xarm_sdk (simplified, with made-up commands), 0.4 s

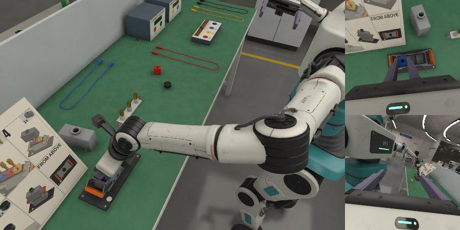R 339 -151 308, -33 94 -7, 93 33 14, 128. L 413 689 87, 44 15 -89, 32 -95 0, 28. Base. Camera 4 877 753, 45 -54 -71, -74 -67 4
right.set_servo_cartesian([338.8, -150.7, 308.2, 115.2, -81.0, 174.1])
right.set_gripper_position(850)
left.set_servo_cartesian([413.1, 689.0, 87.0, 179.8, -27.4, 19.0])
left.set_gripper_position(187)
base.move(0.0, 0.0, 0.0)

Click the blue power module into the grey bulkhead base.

right.set_servo_cartesian([340.5, -147.9, 308.2, 116.7, -81.1, 172.7])
left.set_servo_cartesian([412.8, 691.1, 89.9, 180.0, -26.6, 18.9])
left.set_gripper_position(111)
base.move(0.1, 0.2, 0.0)
